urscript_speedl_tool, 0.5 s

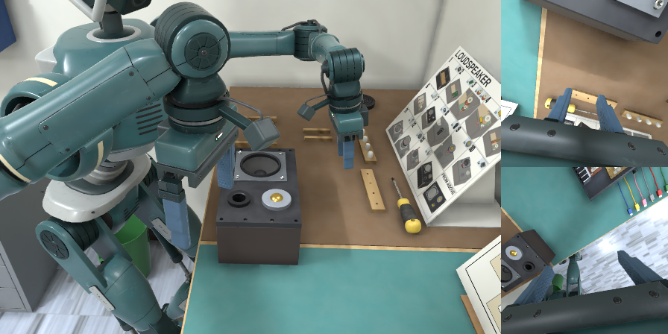R -56 347 415, 0 100 0, -38 0 -93, 110. L 207 517 785, 14 99 0, -5 1 100, 43. Base. Camera 656, 0 57 82, 100 0 0

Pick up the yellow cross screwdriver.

speedl(in_tool([0.000, 0.000, 0.000, 0.00, 0.00, 0.00]), a=5) # right
rq_move(0) # right
speedl(in_tool([-0.141, -0.065, 0.044, 0.10, -0.11, -1.86]), a=5) # left
rq_move(156) # left
set_base([0.000, 0.000, 0.000])
